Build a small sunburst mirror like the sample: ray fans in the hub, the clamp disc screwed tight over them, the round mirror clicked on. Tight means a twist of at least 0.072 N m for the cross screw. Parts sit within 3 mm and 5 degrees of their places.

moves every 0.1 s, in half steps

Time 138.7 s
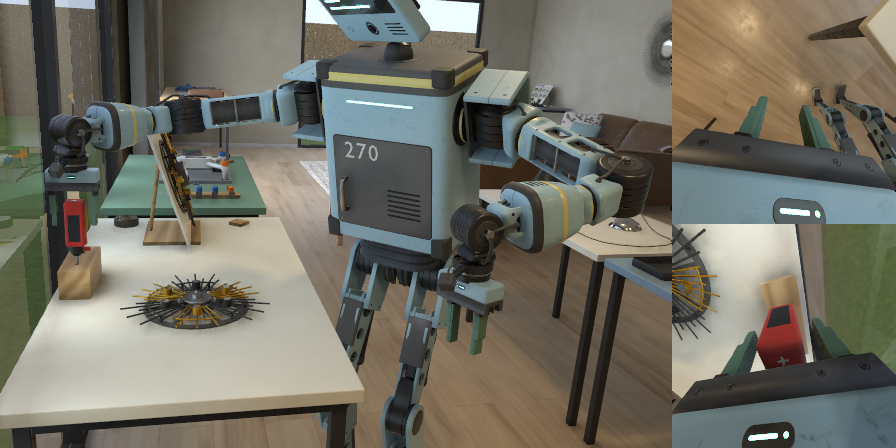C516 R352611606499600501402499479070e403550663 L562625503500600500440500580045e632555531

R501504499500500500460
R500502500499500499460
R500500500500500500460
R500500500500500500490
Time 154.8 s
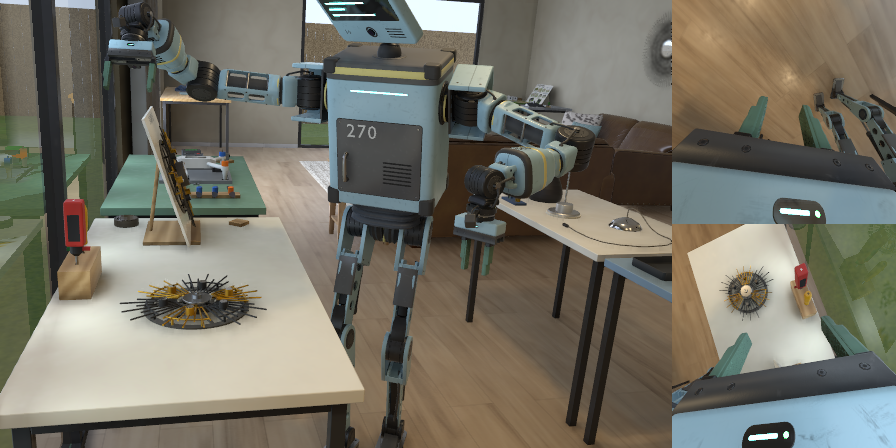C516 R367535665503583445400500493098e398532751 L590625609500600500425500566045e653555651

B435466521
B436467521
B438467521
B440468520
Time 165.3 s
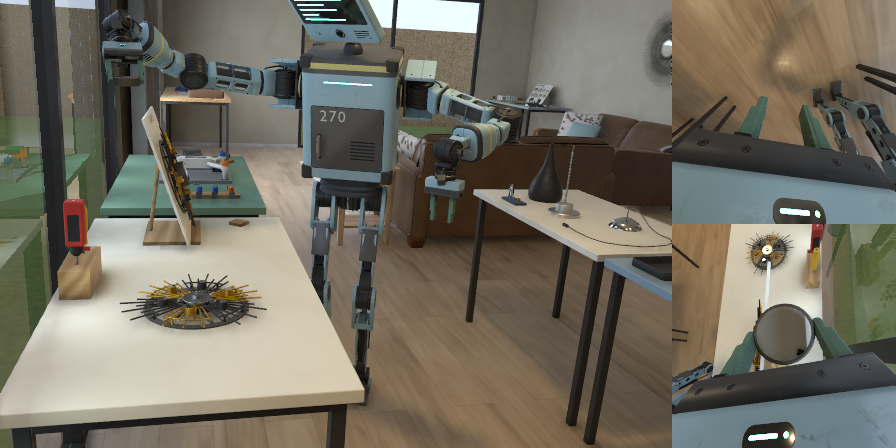C516 R349535722527576442409500458077e380527806 L591625716500600500414500550045e644555769

B523529539
B519524533
R496498507497500500500 B513517523
B507508512
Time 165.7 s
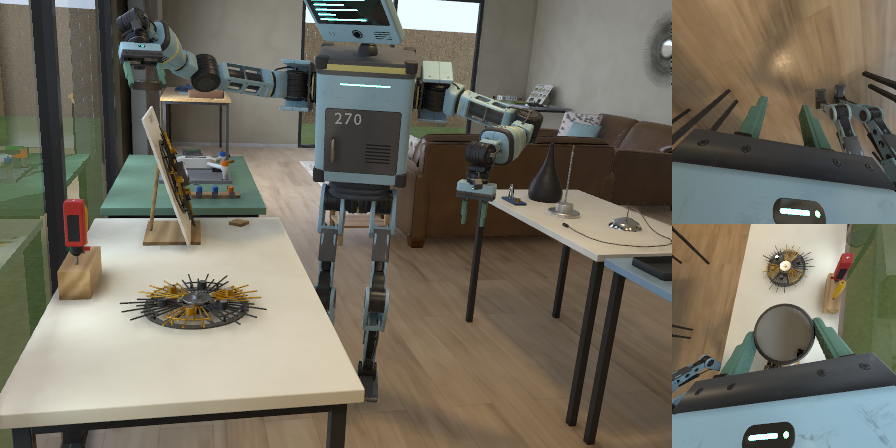C516 R372535694533577445414499449077e392527782 L612625713500600500409500542045e660555772

B506502506
B513501508
B526503517
B540505526
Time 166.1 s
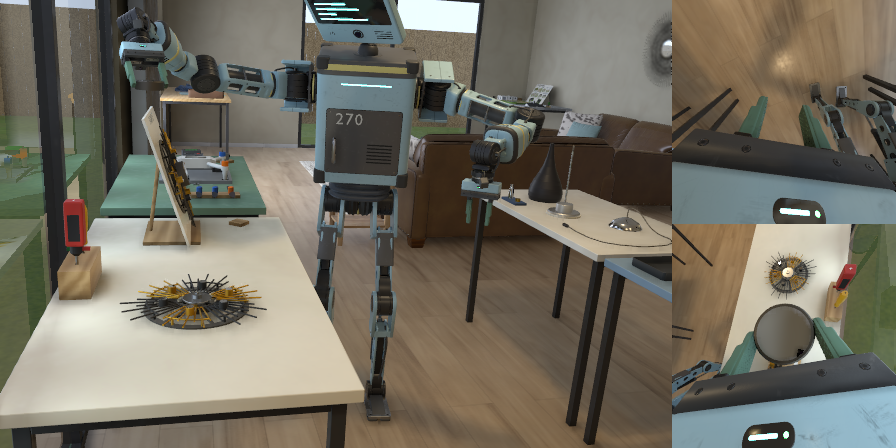C516 R375534686535576444416499446077e394527773 L615624712500600500408500539045e662555770

B551508532
B558509536
B561510539
B562510541
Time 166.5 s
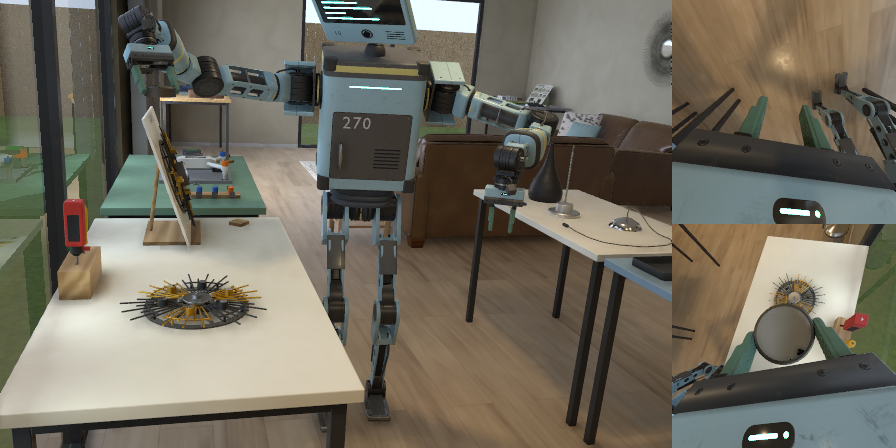C516 R394535644540576449422500437077e404527734 L630625696500600500404500529045e670555761

B560509540
B556508537
B548507531
B538506525
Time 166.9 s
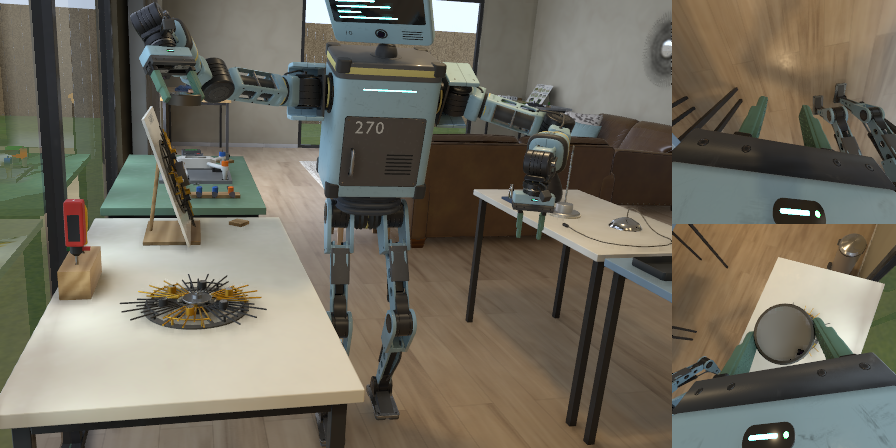C516 R418536605546577455430500429077e417527696 L647625683500600501402500518045e679555752

B527504518
B514502510
hold
hold
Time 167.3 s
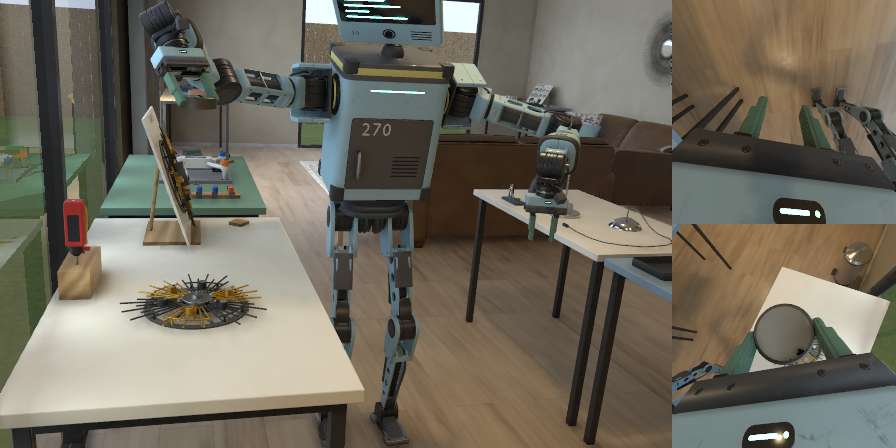C516 R427535593547577456432500427077e422527684 L653625680500600501401500514045e682555750

R497498506
hold
hold
hold
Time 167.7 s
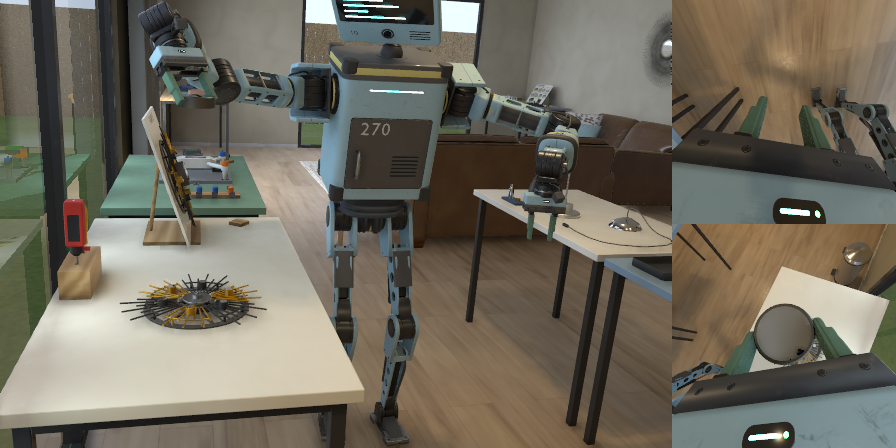C516 R426535594547576456432499427077e422527685 L652625680500600500401500514045e682555750

hold
hold
R501528499500506500500
R503560494500512500500
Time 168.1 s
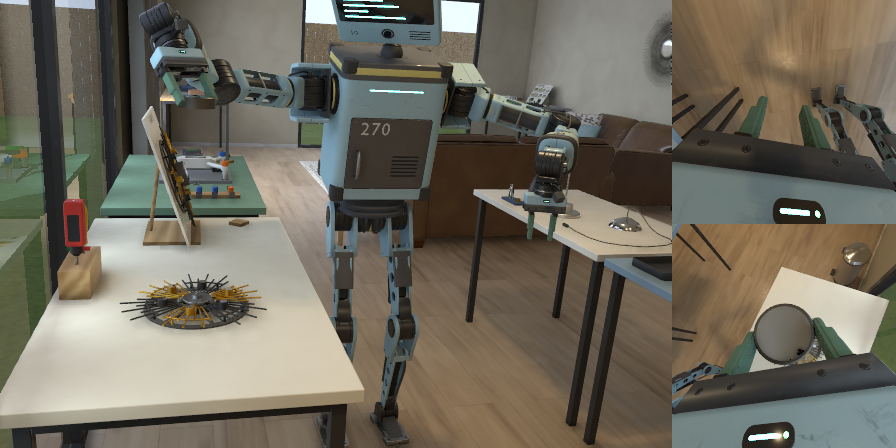C516 R427537594546576455431499428077e421529686 L652625681500600500401500514045e682555750

R501588490500518500500
R501602490501526499500
R501612490501532499500
R501616490499534499500
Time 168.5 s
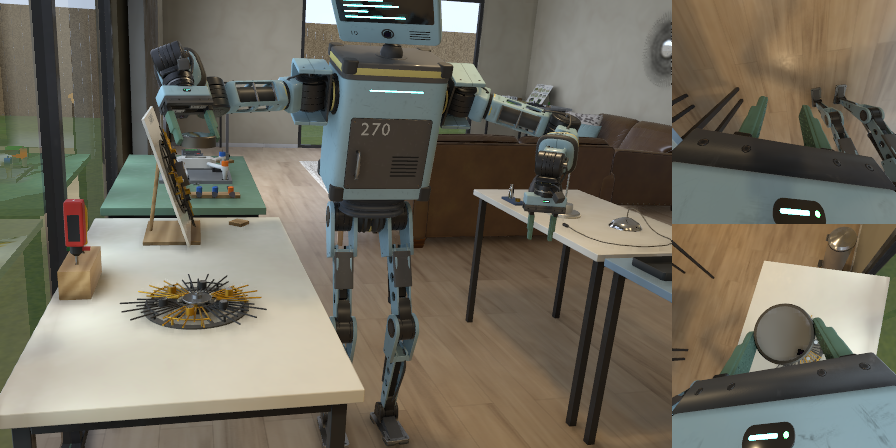C516 R427559592537577447419499442077e413540694 L652625680500600500401500514045e682555750

R501618490500536500500
R500618489501538499500
R500618489500540500500
R498618490500542500500
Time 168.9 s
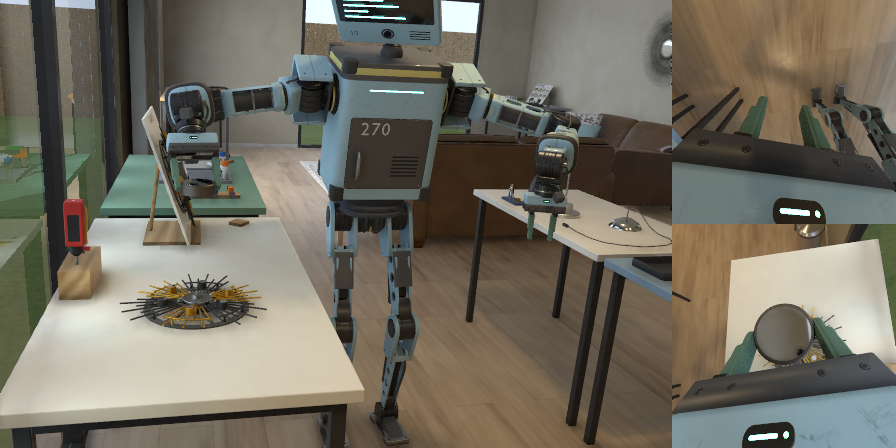C516 R427585590521576439406499467077e410546701 L652625680500600500401500514045e682555750

R497618492500540500500
R497618494500538500500
R497618494500538500500
R496616496499536499500
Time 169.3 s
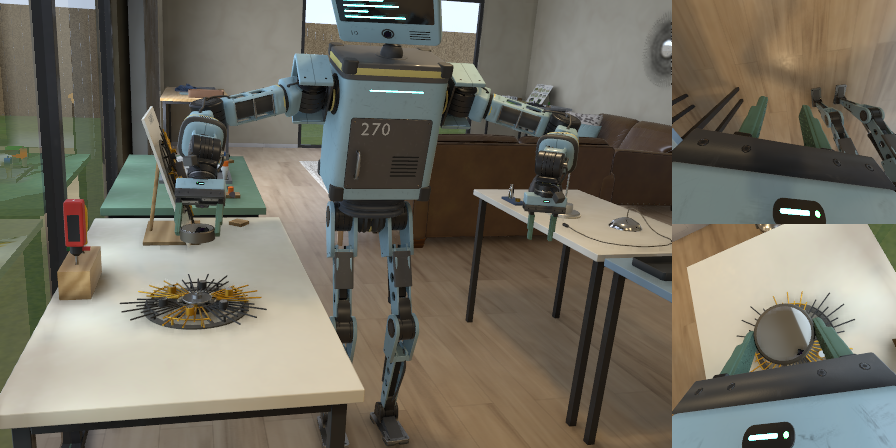C516 R426611589502576435400499495077e412554699 L652625680500600500401500514045e682555750

R497614497499532499500
R496608499500526500500e534546477
R496588499500518500500
R497560497500510500500
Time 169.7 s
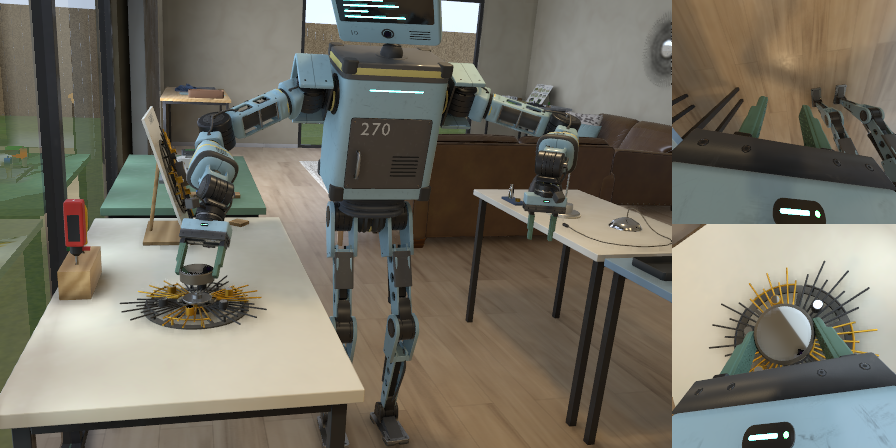C516 R426634588490576435401500514077e419564695 L652625680500600500401500514045e682554750

R499532501
R500510500500502500500
hold
hold
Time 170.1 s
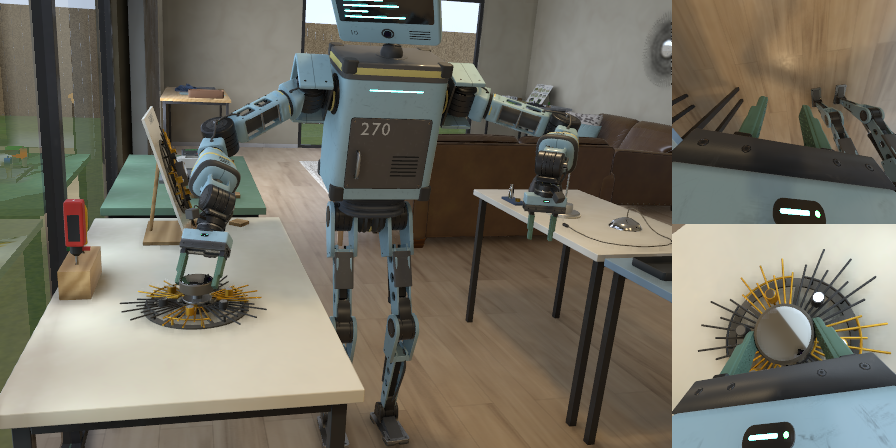C516 R426638588489576436401500516077e421567694 L652625680500600500401500514045e682554750

R500514500
R500526500
R501522501
hold
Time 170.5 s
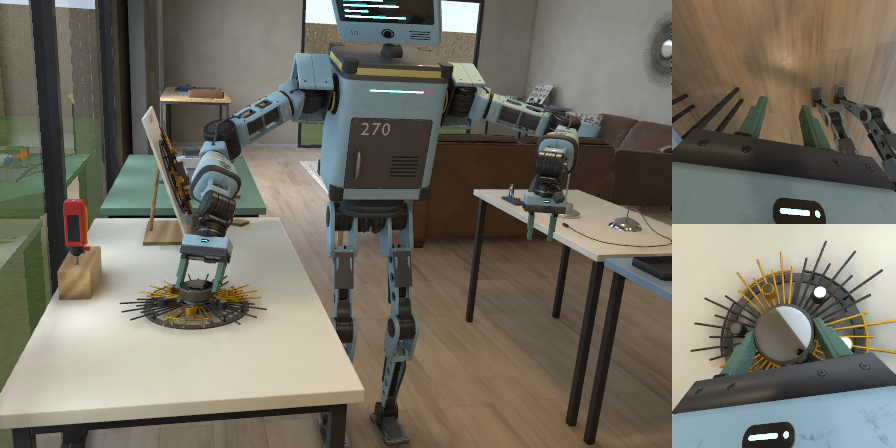C516 R426642588489576436401500516077e423569693 L652625680500600500401500514045e682555750

hold
hold
hold
R499504499
R499508499
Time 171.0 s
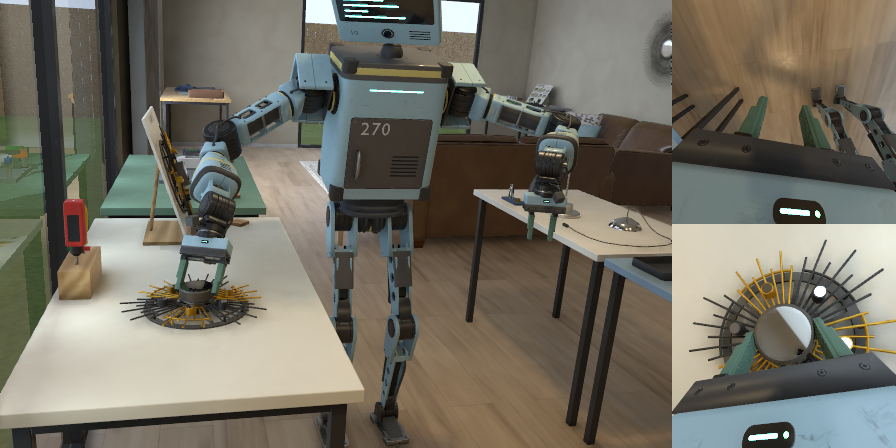C516 R426643588489576436401500516077e423569693 L652625680500600500401500514045e682555750

R500512500
R500512500
R499512499
R500516497
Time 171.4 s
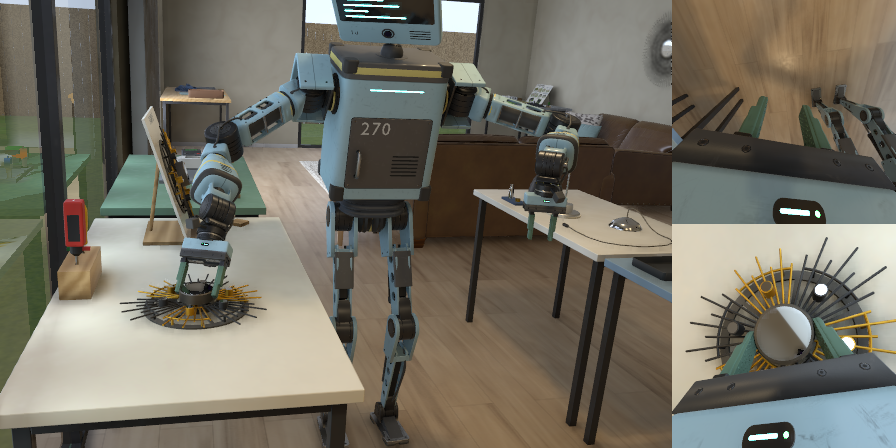C516 R426644588489575435401499516077e424570693 L652625681500600500401500514045e682554750

R500520497
R499524496
R499530496
R497532494
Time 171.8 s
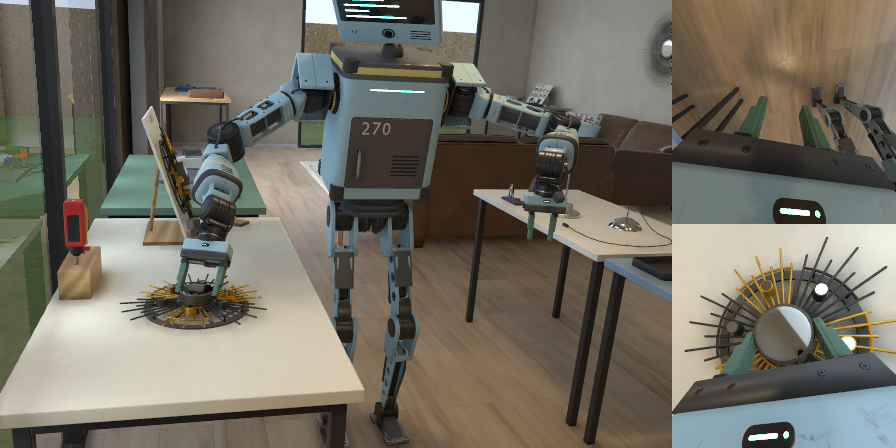C516 R426644588489575435401499516077e425570693 L652625681500600500401500514045e682555750

R498538493
R497506494500500500500 L497500494
R497506497503500500500
hold
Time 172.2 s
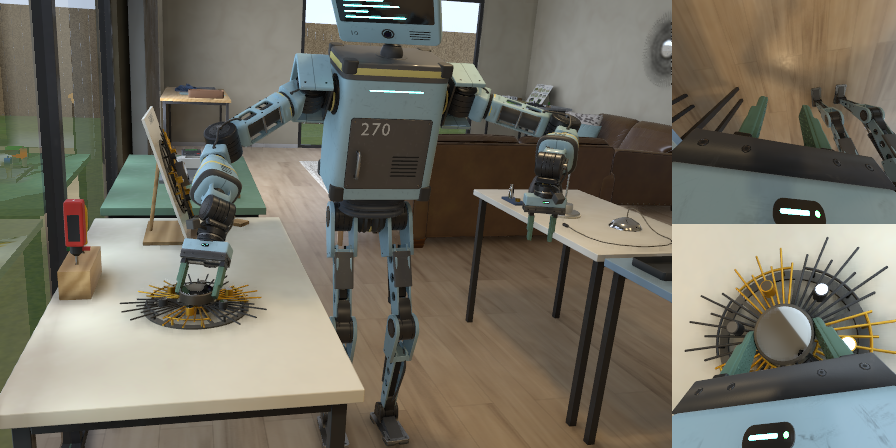C516 R426644588489575435401499516077e423570693 L652625681500600500401500514045e682555750

hold
R499506496
hold
hold
R499506499
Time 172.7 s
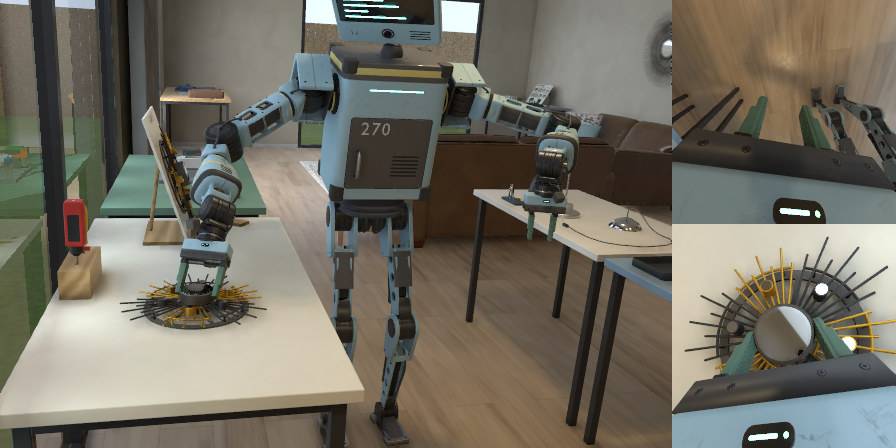C516 R426644588489575435401499516077e424570693 L652625681500600500401500514045e682555750

R499504499503502500500
R499502499
hold
hold
R499502499501500499500
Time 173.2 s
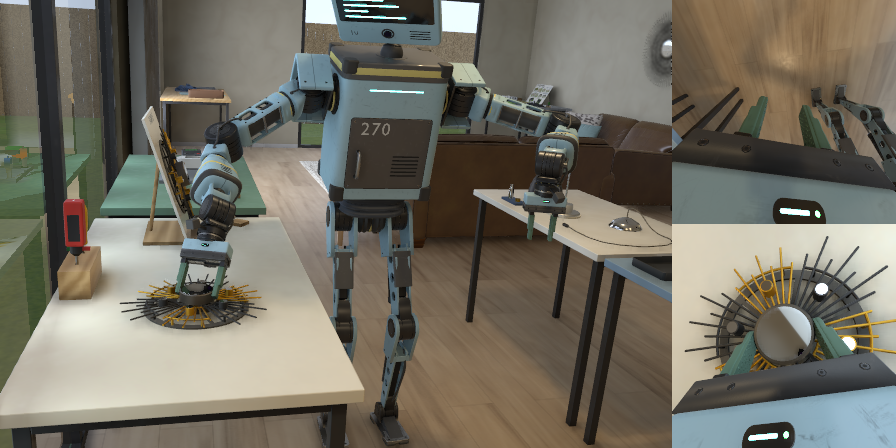C516 R426644588489576435401499516077e424570693 L652625681500600500401500514045e682555750

R499500499
hold
hold
R500496500
R500494500
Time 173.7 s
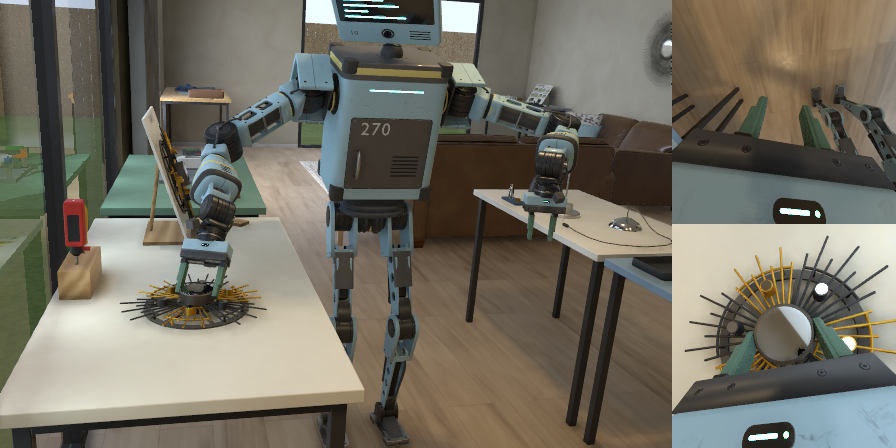C516 R426644588489576436401500516077e424570693 L652625681500600500401500514045e682555750

hold
hold
R501498501500500500500
hold
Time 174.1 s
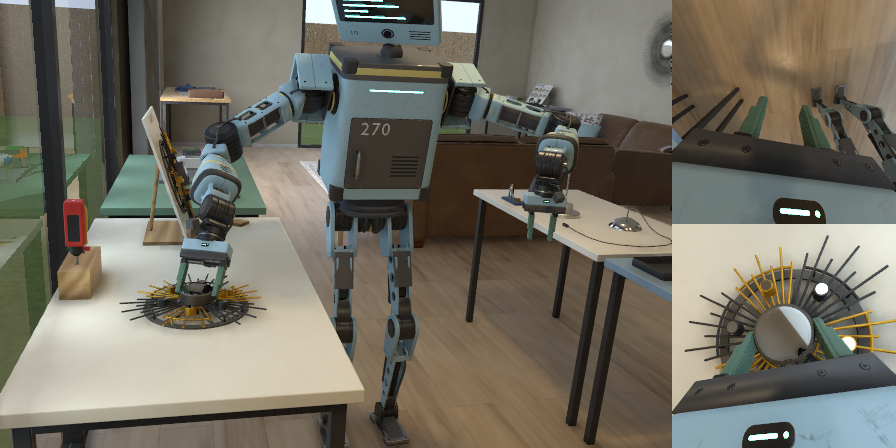C516 R426644588489576436401499516077e424570693 L652625680500600500401500514045e682554750

hold
hold
R501498501500500500523
hold
L500502500
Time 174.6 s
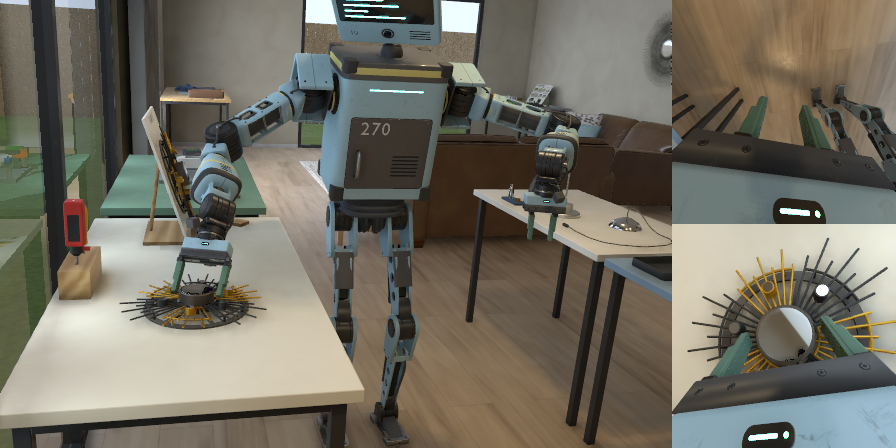C516 R426644588489576436401500516100e424570693 L652625681500600500401500514045e682554750

hold
R499504501
hold
hold
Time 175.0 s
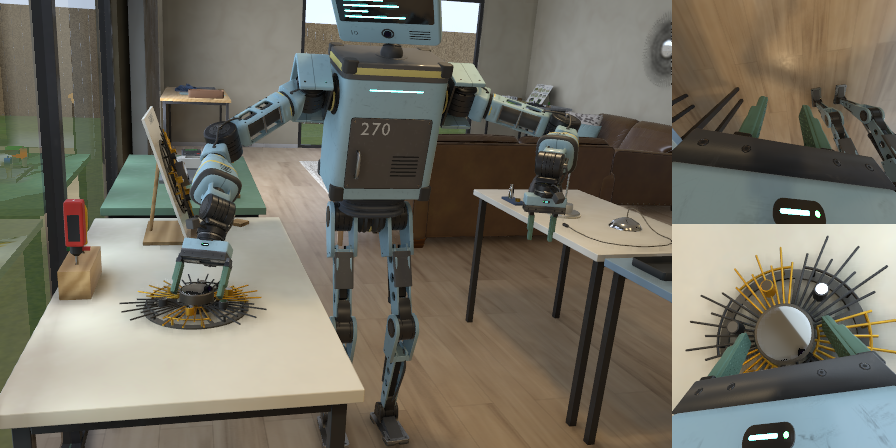C516 R426644588489576436401500516100e423570693 L652625681500600500401500514045e682555750

R500466508
R502430521
R507406545
R513402568
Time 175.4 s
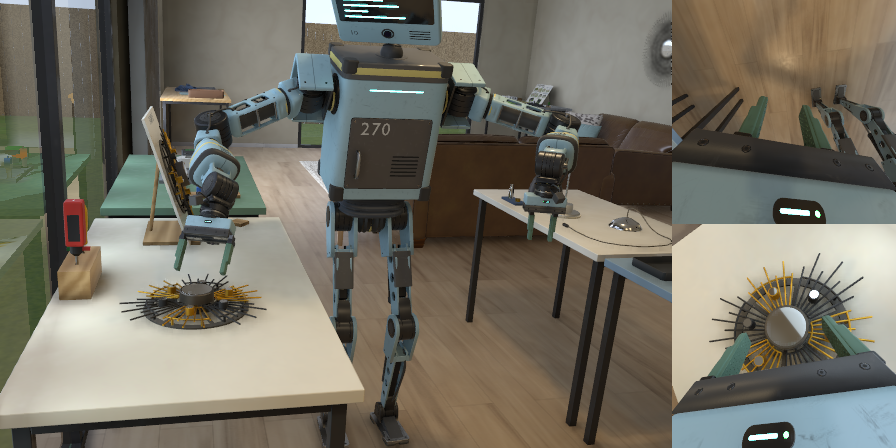C516 R427629595489576436401500516100e415563699 L652625680500600500401500514045e682555750

R511400580
R514408583
R513430570
R509450551
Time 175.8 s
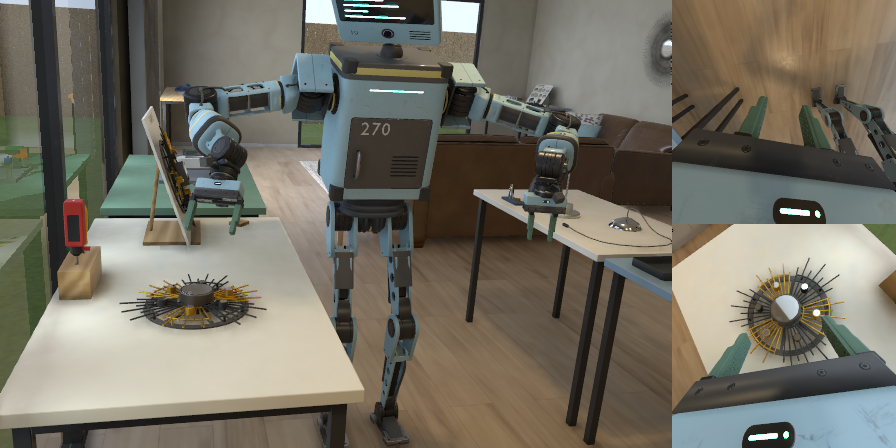C516 R429611611489575435401500516100e404547712 L652625681500600500401500514045e682555750

R505476527
R500494508
hold
hold
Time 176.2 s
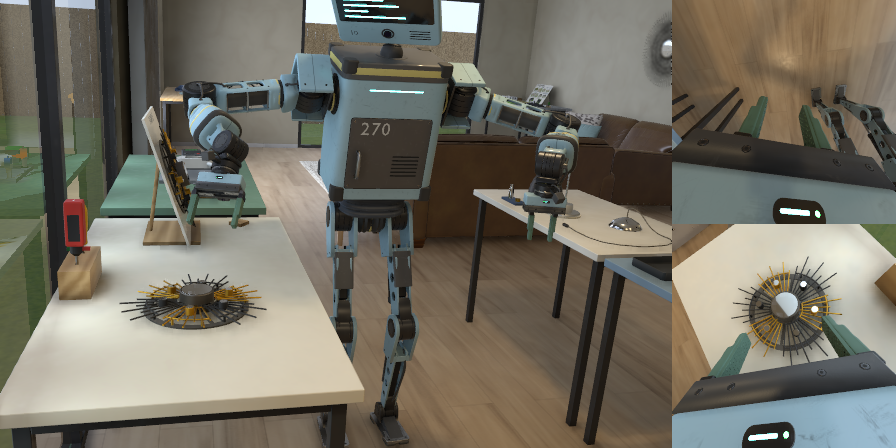C516 R430609613489576436401500516100e403543714 L652625680500600500401500514045e682555750

hold
hold
hold
hold
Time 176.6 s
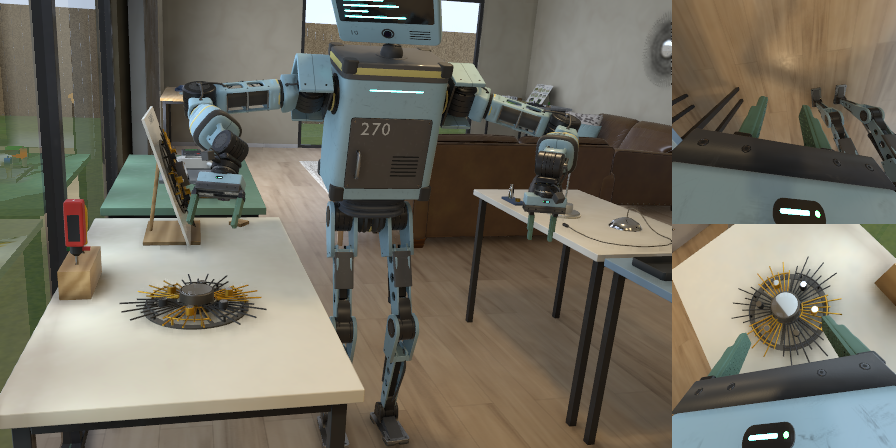C516 R430609613489576436401500516100e403543714 L652625681500600500401500514045e682555750

hold
hold
hold
hold
